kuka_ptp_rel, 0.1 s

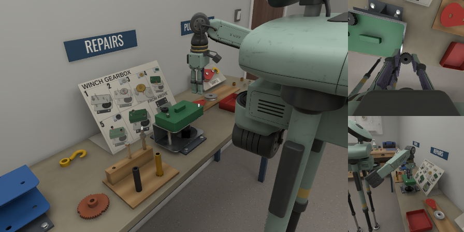R joints 89 107 -58 116 -60 109 -155, 548 -159 205, 1 -1 -100, 21 -98 1, 27. Torso joints 572. Base. Camera 29 531 536, 62 -63 -47, -74 -68 -5

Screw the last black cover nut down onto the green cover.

PTP_REL {A1 -0.22, A2 -0.96, A3 0.33, A4 1.71, A5 0.48, A6 -0.15, A7 -0.78}
GRIP(22.8)
